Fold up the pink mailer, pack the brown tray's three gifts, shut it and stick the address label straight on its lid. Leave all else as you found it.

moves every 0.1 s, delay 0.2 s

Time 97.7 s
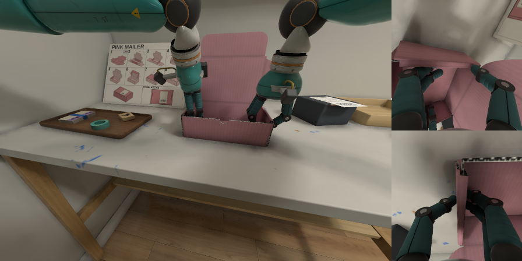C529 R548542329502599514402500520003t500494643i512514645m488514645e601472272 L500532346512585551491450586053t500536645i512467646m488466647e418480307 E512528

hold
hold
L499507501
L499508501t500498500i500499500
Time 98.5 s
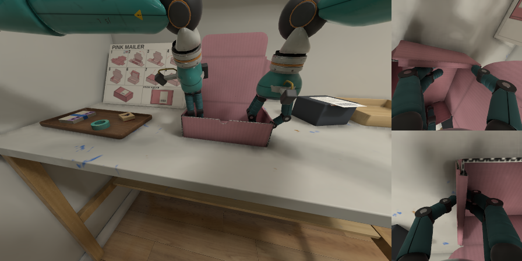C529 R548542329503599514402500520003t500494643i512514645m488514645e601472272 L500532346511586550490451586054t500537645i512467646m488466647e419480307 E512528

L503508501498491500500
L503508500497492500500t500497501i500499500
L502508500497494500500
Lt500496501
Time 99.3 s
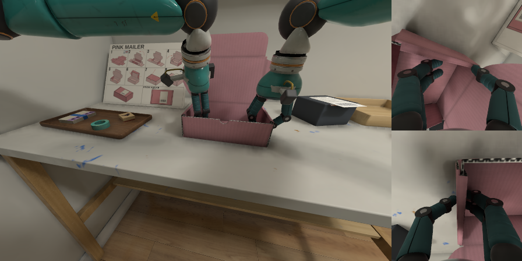C529 R548543329503599514402500520003t500494643i512514645m488514645e601472272 L501532346504586552478450584054t500537646i512466646m488466647e425482308 E512528

R499497500503500503500t500499500i500501500m500501500 L497508500497505500500
R498497501503499503500t500497500i500502500m500502500 L498508500497505500500
R498497501503498504500t500497500i500503500m500503500 L498508500497505499500
R498497501503497504500t500488500i500508500m500508500 L498508500497505499500
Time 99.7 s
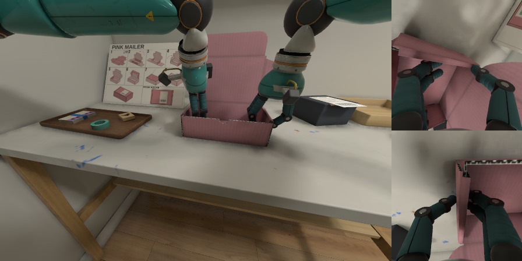C529 R548542329500599516402497520006t500492644i512516646m488515646e603472271 L501532347506586551482450585053t500536646i512466646m488466647e423481308 E512528

R498496502504497505500t500477501i500518500m500519500
R499497502504496505500t500471500i500522499m500521500 L500508499497501500500
R500498502504495505500t500484501i500520499m500513501e509498493
R499497503504495505500t500495500i500514499m500502500
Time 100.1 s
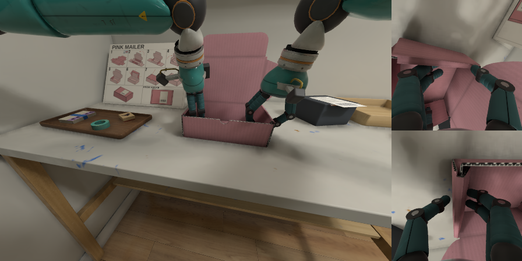C529 R546540330493597521402490515029t500479645i512526646m488524646e606472269 L500532347509586551487450586053t500535646i512466646m488466647e421481307 E512528

R498496503505494505500m500498500
R497496503506492505500t500502500i500498500m500497500
R497495504506492504500i500490501
R497494504506492503500i500488501m500498500
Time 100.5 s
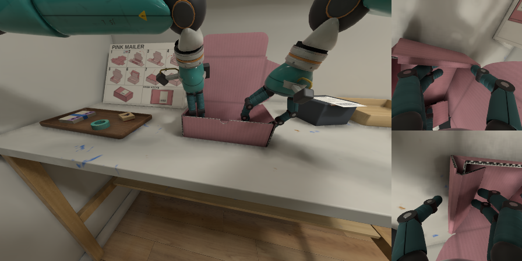C529 R545538331483595528402481505061t500463645i512547645m488536646e610472266 L500532346509586551488450586053t500536646i512466646m488466647e421481307 E512528

R500493503507491499500m500499500
R503492502507491494500i500493500
R504491501506492491500i500495500
R505490501506492490500i500495500
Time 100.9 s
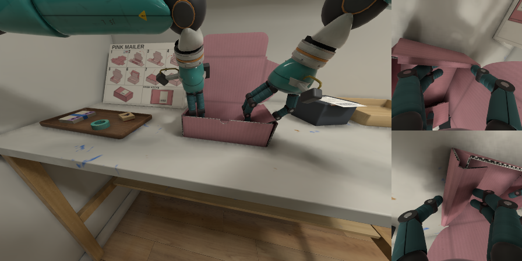C529 R545535332478591534402480490054t500465645i512537646m488534647e613472263 L500532346509586551488450586053t500536646i512466646m488466647e421481307 E512528

R505491500506492490500
R505492501505492491500
R503495501503495494500i500498500 Lt500495500
Ri500499500
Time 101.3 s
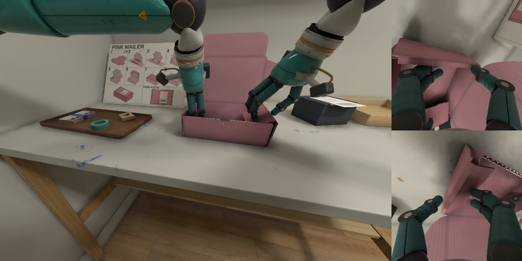C529 R547531332487590540403496477052t500465645i512533647m488534647e613468263 L500532346509586551488450586053t500536646i512466646m488466647e421481307 E512528

hold
hold
R497500502503496494500i500500501
R494500504505492488500i500501500
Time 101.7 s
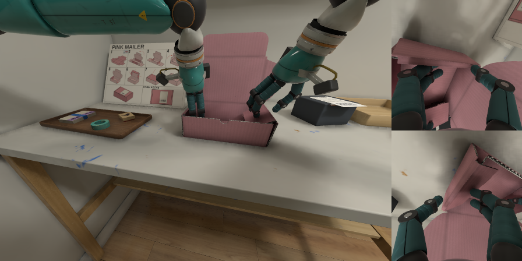C529 R547530332489590542403500474052t500465645i512533647m488534647e613467263 L500532346509586551488450586053t500536646i512466646m488466647e421481307 E512528

R494500504506489486500
R497501502505489487500
R499502501505489487500
R499503501505489486500
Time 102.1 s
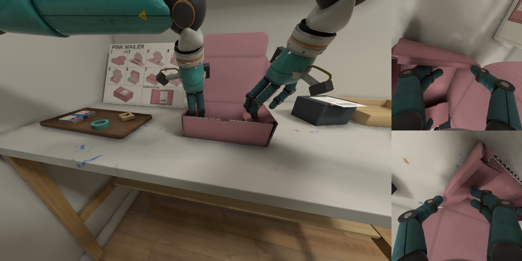C529 R546529333497588547409517463052t500465645i512534647m488534647e610466266 L500532346509586551488450586053t500535646i512466646m488466647e421481307 E512528

R499503501503488486500
R499502501502488486500
R499502501501488486500e491492507
R499502501500488486500i500497500
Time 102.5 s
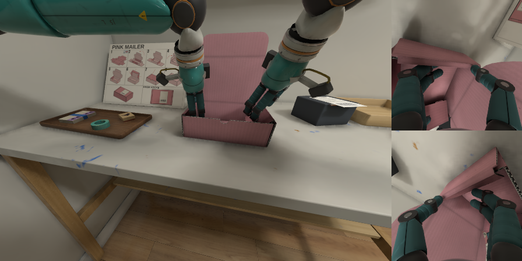C529 R545530334506585553422537450053t500465645i512536647m488534647e607464269 L500532346509586551488450586053t500535646i512466646m488466647e421481307 E512528

R499502502499487488500
R500502502499487489500
R501502501498490491500i500496499
R501502501498493494500
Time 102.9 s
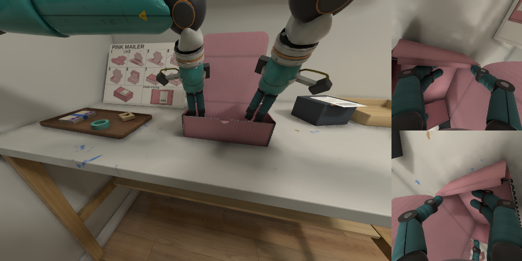C529 R544530334511583554438549438053t500465645i512536647m488534647e603462271 L500532346509586551488450586053t500535646i512466646m488466647e421481307 E512528

R502502501498496497500
R503501501498498499500 Li500500501
hold
hold
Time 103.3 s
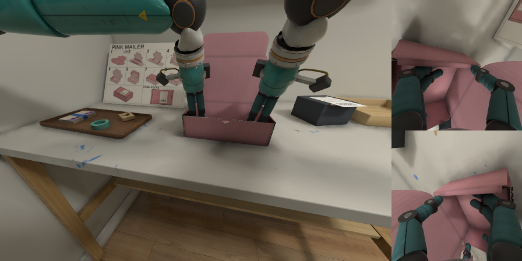C529 R544531334513583554451552430053t500465645i512535647m488534647e602460272 L500532346509586551488450586053t500535646i512465646m488466647e421481307 E512528

hold
R503500500499498499500
R503501500499497499500
R503501501499497499500
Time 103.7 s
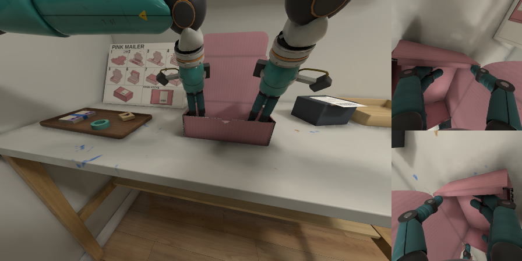C529 R545531334513584553452552429053t500465645i512535647m488534647e602460272 L500532346509586551488451586053t500535646i512465647m488466647e421481307 E512528

R503502501498497499500 Lt500496499
R503503501i500497500 Li500500499
R502504501498499500500
R502505500 Lt500496500
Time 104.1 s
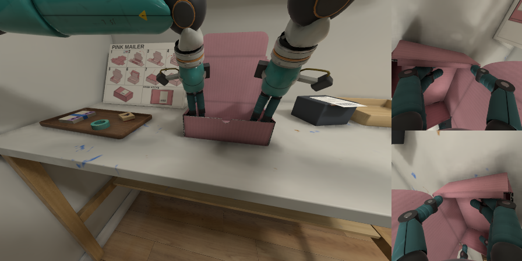C529 R545532334511584552456551426053t500465645i512535647m488534647e602460272 L500532346509586551488451586053t500535645i512465647m488466647e421481307 E512528

R502505501498500500500
R503506501498500500500
R503507501498500500500 L499507500
R503509501497500501500i500499500 Lt500496501
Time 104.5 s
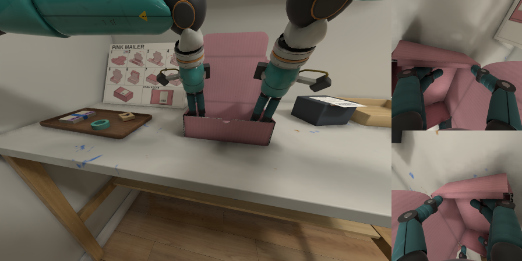C529 R545532335511586551456550425052t500464645i512533646m488534647e602460272 L500533346509586551488451586053t500536645i512466646m488466647e421481307 E512528

R503510501t500501501 Li500500501
Ri500500501
Ri500501500
Rt500502501
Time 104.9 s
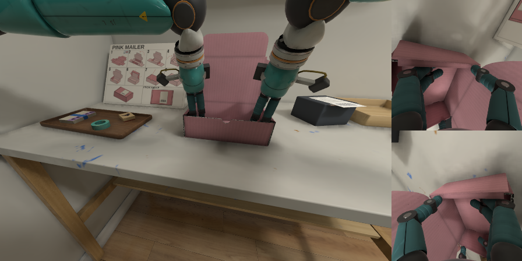C529 R545533335510586549456548424053t500463645i512533646m488534647e602461272 L500532347510586551488451586053t500536646i512465647m488466647e421481307 E512528

R503509501498501500500 Lt500495500
Ri500501500
Ri500501500
Ri500502500 L499507500497499500500
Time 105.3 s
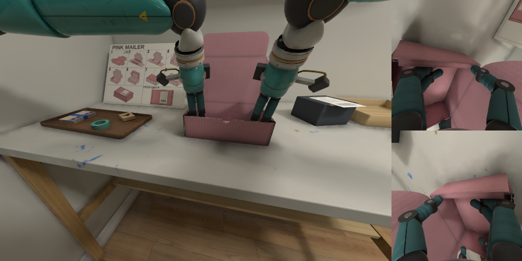C529 R545533335510586549456549424053t500464645i512533646m488534647e602461272 L500532347510586551488451586053t500536646i512466647m488466647e421481308 E512528

R501509501498504501500 L501507500497496500500
R500509502498508501500 L503507501498492500500
R498509502498510501500 L504507501498490500500
R498508502498510501500t500502500i500502500 L503506500498491500500
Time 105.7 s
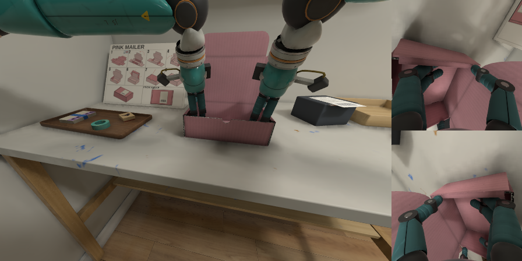C529 R545533335512586549454549426053t500464646i512533646m488534647e601461273 L501532347508586551484451586053t500536646i512466647m488466647e422481308 E512528

R499504502 L502503500497494500500
R500500501i500502500 L501498500
R501495501t500502501 L501494500
R500492501499501501500 L501492500t500496499
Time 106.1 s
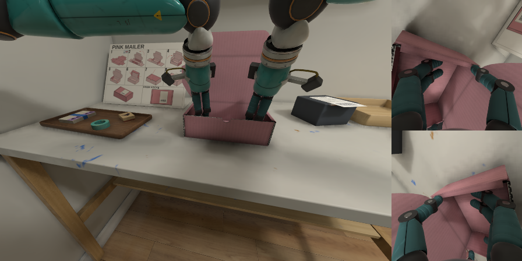C529 R544533335517586547447548431053t500465645i512534646m488534647e598461275 L501532346502586551476451584052t500535646i512466647m488466647e426482308 E512528

R500494500i500499500 L501493500t500499499
Rt500499499 Lt500503500
Rt500498499 Lt500504500
hold
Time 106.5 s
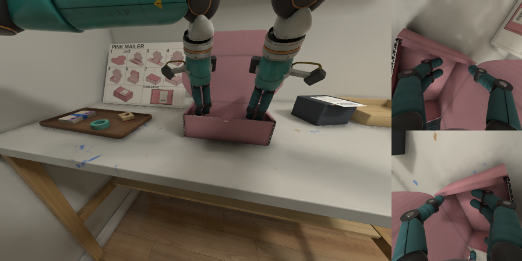C529 R545530335517587546446548431051t500466646i512535646m488534647e598460274 L502529346502587550475452584049t500531645i512466647m488466647e426480308 E512528

Lt500502500
hold
L500502499
hold
L500502499
hold
